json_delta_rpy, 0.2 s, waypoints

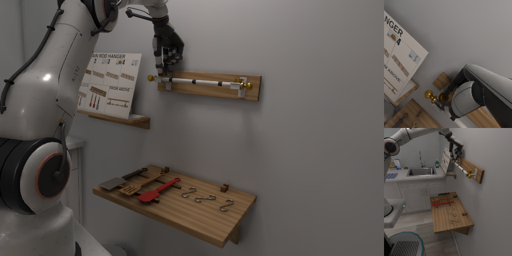R 675 371 463, 1 0 -100, 92 38 1, 7, tips 23 47 177, 23 86 178, 9 63 98, -14 59 88, -30 58 79. Base. Camera -42 -453 448, 73 65 -20, 67 -74 7

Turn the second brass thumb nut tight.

{"arm": {"position": {"x": 0.1, "y": 0.8, "z": 0.1}, "rotation": {"roll": 0.2, "pitch": 0.3, "yaw": 0.6}, "grip": 0.09, "thumb": {"thumb_x": -5.5, "thumb_y": -4.0, "thumb_z": -0.1}, "index": {"index_x": 5.0, "index_y": 4.0, "index_z": 0.2}, "middle": {"middle_x": 0.0, "middle_y": -0.1, "middle_z": -0.8}, "ring": {"ring_x": -0.1, "ring_y": 0.0, "ring_z": -0.6}, "little": {"little_x": -0.6, "little_y": -0.1, "little_z": -0.9}}, "base": {"forward": -0.1, "left": 0.0, "turn_left": 0.0}}
